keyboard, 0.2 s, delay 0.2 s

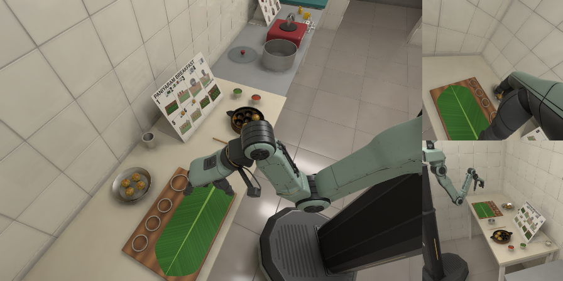R -37 622 274, 0 100 0, -100 0 2, 81, tips 20 -13 147, 20 121 150, 8 53 91, -14 48 80. Base. Camera 950, -3 80 60, 100 4 0

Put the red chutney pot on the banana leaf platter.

> f18
